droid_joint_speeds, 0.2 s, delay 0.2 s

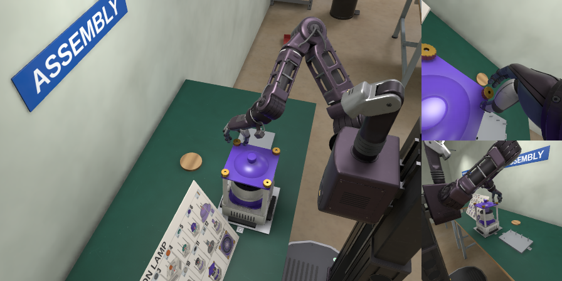R joints 137 38 -123 138 75 -69 104, 410 -92 256, 0 0 -100, 100 -8 0, 40, tips 12 13 104, 20 65 105, 5 66 106, -9 34 55, -18 33 49. Torso joints 646. Base. Camera 213 659 1124, 24 -62 -74, -95 -32 -3

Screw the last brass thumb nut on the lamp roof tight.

[0.23, 0.13, 0.13, -0.14, 0.40, -0.07, -0.38, 0.00, 0.005, -0.052, -0.005, 0.000, 0.053, -0.005, 0.000, 0.053, 0.004, 0.000, 0.000, 0.000, 0.000, 0.000, 0.000, 0.000, 0.000, 0.000, 0.00]
